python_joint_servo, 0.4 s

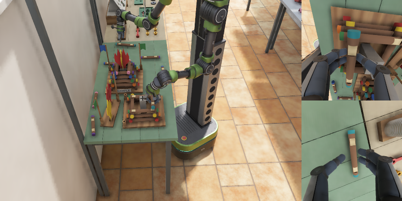R joints 74 25 66 30 -103 62, 271 -727 907, -4 -17 -98, -68 -71 16, 30, tips 0 -24 145, 12 23 147, -12 23 147. L joints 3 -4 111 26 -74 151, 489 178 962, -3 -11 -99, 87 -49 3, 18, tips 0 17 145, 12 -18 146, -12 -17 147. Torso joints 748. Base. Camera 1107 1252 2203, -35 -62 -71, -85 52 -4
right.servo_j([1.287, 0.441, 1.159, 0.516, -1.796, 1.076])
right.gripper.move(0.030)
right.move_thumb(0.000, -0.024, 0.145)
right.move_index(0.012, 0.023, 0.147)
right.move_middle(-0.012, 0.023, 0.147)
left.servo_j([0.052, -0.062, 1.945, 0.459, -1.299, 2.627])
left.gripper.move(0.018)
left.move_thumb(0.000, 0.017, 0.145)
left.move_index(0.012, -0.018, 0.146)
left.move_middle(-0.012, -0.017, 0.147)
torso.move(0.748)
base.move(0.000, 0.000, 0.000)

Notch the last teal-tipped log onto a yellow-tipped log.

right.servo_j([1.302, 0.517, 0.939, 0.499, -1.670, 0.988])
right.move_middle(-0.012, 0.022, 0.147)
left.servo_j([0.054, -0.062, 1.944, 0.460, -1.300, 2.626])
left.gripper.move(0.003)
left.move_thumb(0.000, -0.003, 0.135)
left.move_index(0.012, 0.000, 0.138)
left.move_middle(-0.012, 0.002, 0.138)
